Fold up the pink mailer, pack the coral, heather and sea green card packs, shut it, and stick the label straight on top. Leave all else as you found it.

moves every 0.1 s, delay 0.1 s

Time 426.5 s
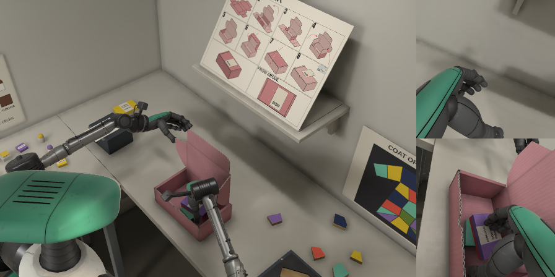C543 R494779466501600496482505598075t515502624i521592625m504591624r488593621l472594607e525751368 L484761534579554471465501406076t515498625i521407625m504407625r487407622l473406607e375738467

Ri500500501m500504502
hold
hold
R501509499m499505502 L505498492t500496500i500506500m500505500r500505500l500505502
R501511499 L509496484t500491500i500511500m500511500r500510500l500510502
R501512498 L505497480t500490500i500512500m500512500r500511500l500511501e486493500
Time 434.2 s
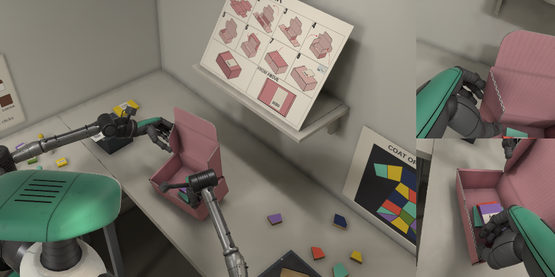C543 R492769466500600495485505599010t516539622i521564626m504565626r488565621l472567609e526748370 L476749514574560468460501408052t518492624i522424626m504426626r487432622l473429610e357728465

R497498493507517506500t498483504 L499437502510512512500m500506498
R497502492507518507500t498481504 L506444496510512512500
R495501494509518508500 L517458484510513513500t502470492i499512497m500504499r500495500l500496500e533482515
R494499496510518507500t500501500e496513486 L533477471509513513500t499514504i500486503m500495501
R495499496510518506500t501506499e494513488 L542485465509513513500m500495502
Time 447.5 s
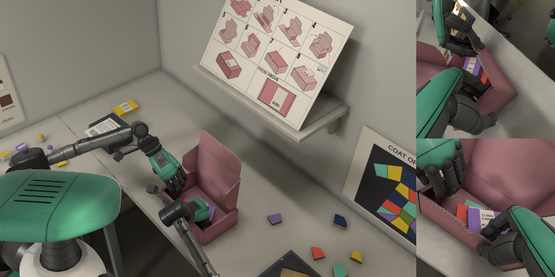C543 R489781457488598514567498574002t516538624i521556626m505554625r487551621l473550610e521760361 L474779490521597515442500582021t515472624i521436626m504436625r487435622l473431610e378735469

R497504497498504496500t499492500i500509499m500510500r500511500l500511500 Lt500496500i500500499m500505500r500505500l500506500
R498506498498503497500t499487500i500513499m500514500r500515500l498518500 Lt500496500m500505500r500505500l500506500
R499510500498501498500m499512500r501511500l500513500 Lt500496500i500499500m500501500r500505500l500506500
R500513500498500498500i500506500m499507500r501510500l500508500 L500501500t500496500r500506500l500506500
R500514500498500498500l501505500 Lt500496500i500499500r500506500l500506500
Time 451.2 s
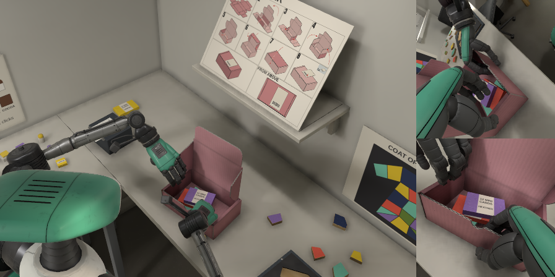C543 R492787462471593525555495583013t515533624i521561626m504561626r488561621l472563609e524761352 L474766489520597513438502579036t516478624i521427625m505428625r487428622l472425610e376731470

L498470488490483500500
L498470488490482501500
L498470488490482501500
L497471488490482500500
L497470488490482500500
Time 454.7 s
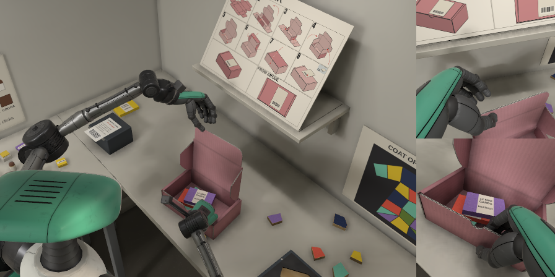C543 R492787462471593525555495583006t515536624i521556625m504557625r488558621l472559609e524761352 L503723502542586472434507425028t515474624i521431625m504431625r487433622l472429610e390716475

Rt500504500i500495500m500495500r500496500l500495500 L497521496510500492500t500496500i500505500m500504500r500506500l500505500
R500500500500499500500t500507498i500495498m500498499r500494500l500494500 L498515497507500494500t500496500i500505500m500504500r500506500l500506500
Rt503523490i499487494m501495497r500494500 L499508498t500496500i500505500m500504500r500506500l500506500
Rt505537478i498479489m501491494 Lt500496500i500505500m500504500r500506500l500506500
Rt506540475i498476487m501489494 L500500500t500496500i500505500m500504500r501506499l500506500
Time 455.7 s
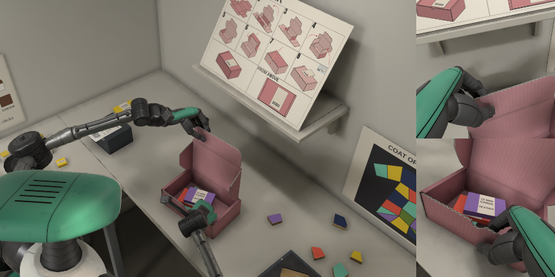C543 R491787463471593524554495584000t517541624i521553625m509551624r487549622l472549609e524761352 L502733500555583486437529428003t515462625i521445626m504443625r487449622l472446609e379723473

L494503494515500488500m500505500
L495503494515500487500t501482494i499513496m500502498r500503500l500503500
L495503494516500487500t503466485i498521492m501506496
L495504494516500487500t505455474i498528487m501509494
Rm497488493r502493497 L495505494516500486500i496527486r502507497
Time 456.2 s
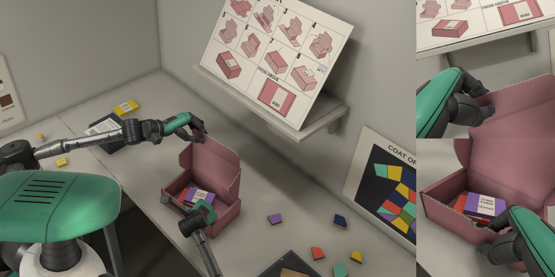C543 R491787463471593525554495584000t517541624i521553626m508552625r487549622l472549609e524761352 L500734498572569507447560440000t518460624i524446626m504448624r487451622l472449609e369732468

L495505494516500486500t503458474r502506497l501501500
L495506495515500487500l502502499
L495506496513499488500r501507496
L497505498509499492500
hold
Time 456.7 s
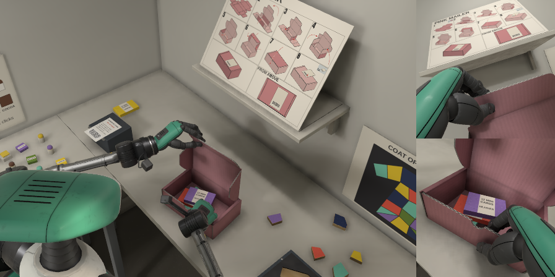C543 R491787463471593525554495584000t517541624i521553626m508551625r488549622l472549609e524761352 L498735495584551519461581456000t517459624i522446626m504448624r488451622l472450609e367747460

hold
hold
Rm497487493r501493496 L499504500505499495500
L497507498510499491500
Rm499489494 L496509497512499488500
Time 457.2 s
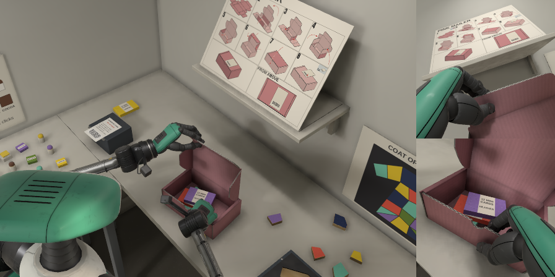C543 R491787463471593525554495584000t517541624i521553626m506551625r488549622l472549609e524761352 L498735495586546522465585462000t517459624i522446626m504448624r487451622l472450609e367753456

R500500499m502493497 L496511498513499488500
L496513498513499488500
Rm500490495r502492496 L496514498512498489500
L497515499510498490500t502460475i497527486r502508496l502501500
Ri498474486m502491495 L498516499508499492500e530518463
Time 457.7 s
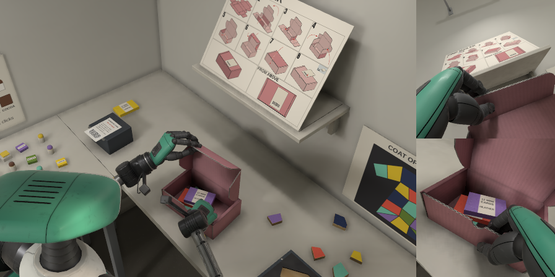C543 R491787463471593525554494584000t516541624i521553626m503552625r488549622l472549609e524761352 L496737493593522529483597482000t517458624i522446626m504448624r487451622l472449609e378773434

L498516500506499493500e525512471
L499516501505499494500r502510494l502503499
L500517502504499495500
L500516502502499497500
L500514502500499498500e503502496
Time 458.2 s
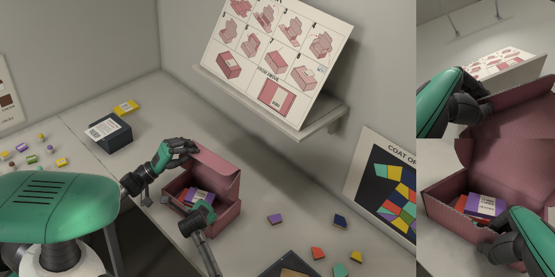C543 R491787462471593525554494584000t517541624i521553626m504552625r488549622l472549609e524761352 L495741492595505532495600497000t516458624i521447626m504447625r487448623l472448610e389779422

L500512503499499499500e500501500
Li498524487l502504498
hold
Rt503539476m500490495r501493496
hold
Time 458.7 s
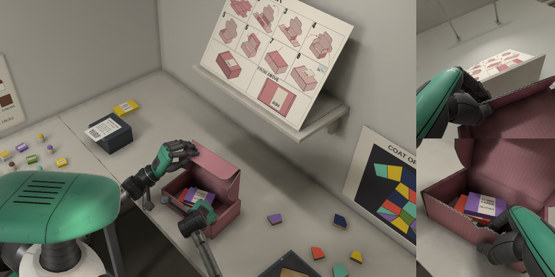C543 R491787462471592525554494584000t517541624i521553626m505551625r488549622l472549609e524761352 L495743491595502532498600500000t515459624i521448625m504447624r487447623l472448609e390779421

hold
Rm502492496 L500505504495500501500t501478491i499512495m500505498r501507497l501502499
L501502505494500503500t500499500i500501500m500501500r500501500l500500501e490497507
L501500505492500504500t500501500i500499500m500499500r500499500l500499500e484495512
Rm500490495 L500497504492500505500i500498500m500498500r501499500l500498500
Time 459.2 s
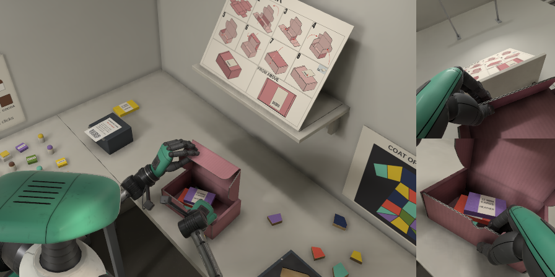C543 R491787462471592525554494584000t516541624i521553626m505552625r489549621l472549609e524761352 L495743492595504532496600498000t515461625i520447626m504446625r486446623l472447610e388779422

L499494501489501508500t500501499i500498499m500498499r501498499l499498500
L498490498487501511500t500502499i500498499m500498499r500498499l499498500
L496487496485501512500t500508500i500493499m500492500r500492499l500491500
L496485495485500512500t500513500i500487499m501486500r500488499l501485499
L495482494485500513500t500516500i500481498m500482500r501486499l501484499
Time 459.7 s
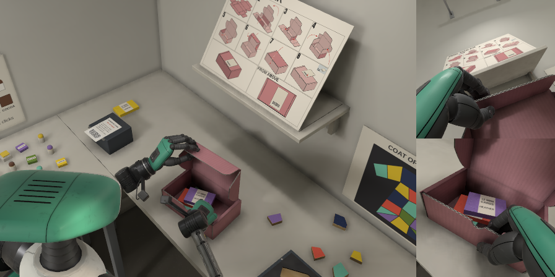C543 R491787462471593525554495584000t516541624i521553626m504551625r489549621l472549609e524761352 L495740491593524528481596480008t515464624i521441625m504441625r487441623l471442610e375773434

L495481493485500513500t500512500i500484499m500488500r501489499
L494480492484500514500t500507500i500494500m500496500l500493500
L495480492484500514500i500501501r500497500
L496480494486499514500
L499481496488499515500m500501501
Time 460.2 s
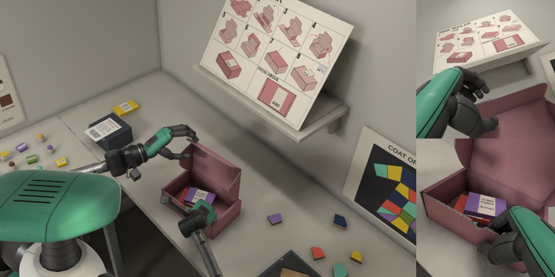C543 R491787462471593525554495584000t516541624i521553626m504551625r489549621l472549609e524761352 L492732487584551518460580456041t515480624i521424625m504425625r488425621l472424609e359747457

L504483498490498517500
L509485500492497518500
L514487500493496519500
Rt503538477m501491496 L516488501494496519500
L518489502494496520500
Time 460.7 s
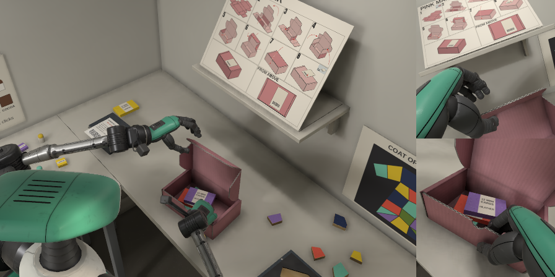C543 R491787462471593525554495584000t516541624i521553626m504551625r489549621l472549609e524761352 L493726486564576511442557441040t515481624i521425625m504426626r488425621l472424609e366729468

L519490504495496520500
L520491505496496519500
L521494506496496519500
L523500507496497520500
L525505509495499520500
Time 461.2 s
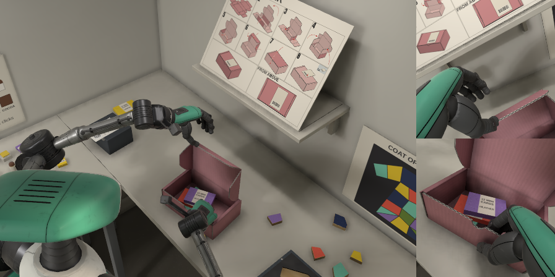C543 R491787462471593525554495584000t516541624i521553626m504551625r489549621l472549609e524761352 L502722489534594507432530433040t515481624i521425625m504426626r488425621l472424609e391721474

L526511511495500519500
L525513511496501517500
L518512509498501513500
L511507506499500508500
L505503503
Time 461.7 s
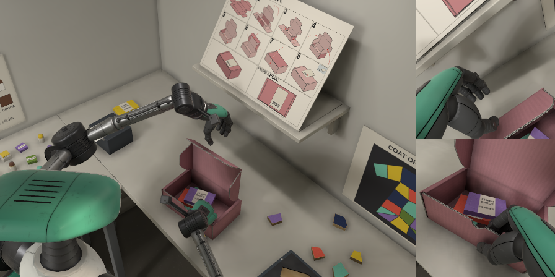C543 R491787462471593525554495584000t516541624i521553626m504551625r489549621l472549609e524761352 L512727493503600500426502432040t515481624i521425625m504426626r488425621l472424609e414713471

L501501501500500500500
hold
hold
hold
L496505494
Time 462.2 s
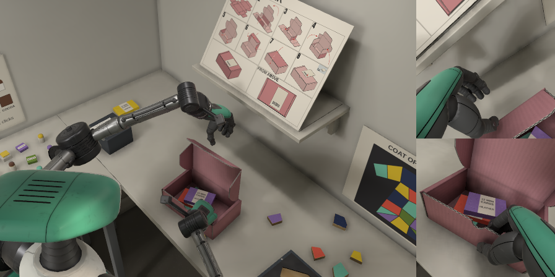C543 R491787462471593525554495584000t516541624i521553626m504551625r489549621l472549609e524761352 L513728494500600500426500432040t515481624i521425625m504426626r488425621l472424609e416712470

L491511489500499500500
L488512487
L489509488
Rt502538477m501491495 L490507489499500501500e489503503
L490507488
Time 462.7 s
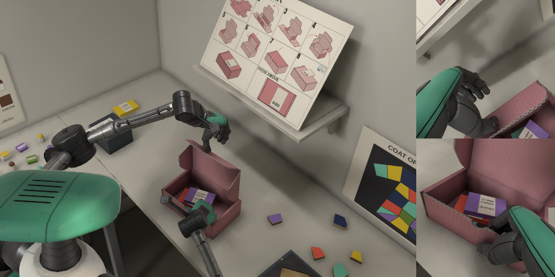C543 R491787462471593524554495584000t516541624i521553626m504551625r489549621l472549609e524761352 L510732490500600500427501432040t515480624i521425625m504426626r488425621l472424609e412715471

L490508489499500501500
L490509488499500502500
L491510490498500502500
L492511490498500502500
L493514492498500502500t500501501
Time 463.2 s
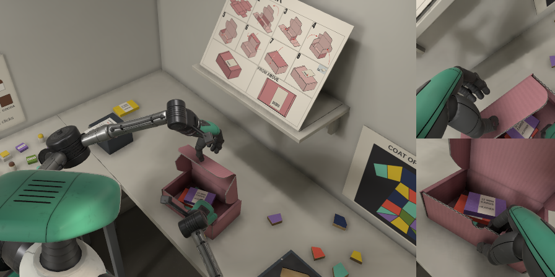C543 R491787462471593525554495584000t516541624i521553626m506551625r489549621l472549609e524761352 L505736484498600498427498432039t515480624i521425625m504426626r488425621l472424609e407718472

L494516493497500503500
L495517495496500504500t501502501
L497518496495500505500
L499520499494500506500t501501500
L501520500494500507500
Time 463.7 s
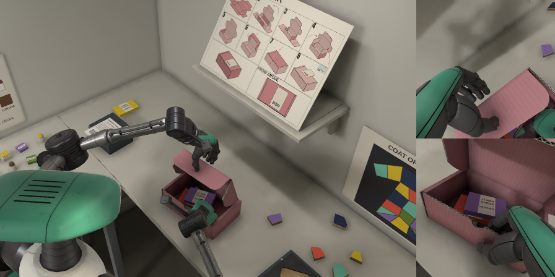C543 R491787462471593525554495584000t516541624i521553626m506551625r489549621l472549609e524761352 L501744481492599493428489432041t515482625i521425625m504426626r488425621l472424609e406721472

L502516502495500506500t500499499
L502512501496500504500t500498499
L501507501t500496499
hold
Lt501495500
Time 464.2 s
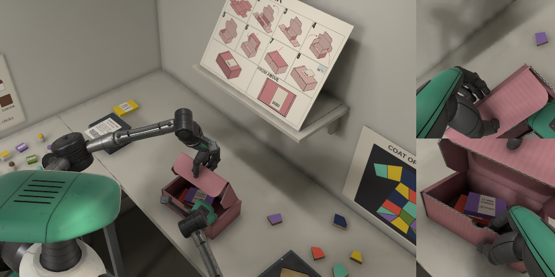C543 R491787462471593525554495584000t516541624i521553626m506551625r489549621l472549609e524761352 L502750480484597484429477433044t515484624i521425625m504426626r488425621l472424609e410722471

Lt501494500
hold
L501501501t501494500
hold
Lt500494500
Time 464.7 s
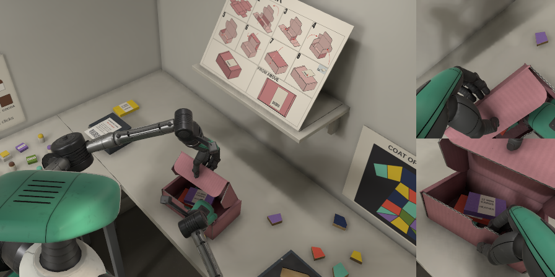C543 R491787462471593525554495584000t516541624i521553626m506551625r489549621l472549609e524761352 L501750480484597484429477433041t515482624i521425625m504426626r488425621l472424609e410722471

hold
hold
hold
hold
R498499498500501500500t500528486i498481491m499493496r500495497 Lt501498500i500502501m500501500r500502500l500501500
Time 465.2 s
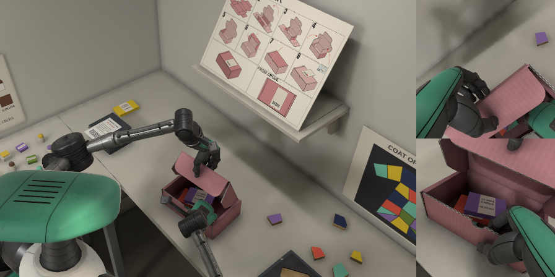C543 R491787462471593525554495584000t516541624i521553626m506551625r489549621l472549609e524761352 L502750481484597484429477433039t515480625i521425625m504426626r488425621l472424609e410722471

R497499496t500509497i500494498m500498499r500498499 L500501500501501499500t501494499i500501500m500502499r500506500l500505500
R496497494502501499500t500499500i499500500m501500500r500501500l500501500 L499501500502501499500t501492499i500502500m500503499
R496493494504501497500t500499500i499501500m501501500r500501500l500502500 L499501500502500498500
R498488496509501494500t500498500i499501500m500502500r500502500l500503500 Li500502500
R500485497513501491500t500498500i500501499m500502499r500502500l500503500 Lt500495499
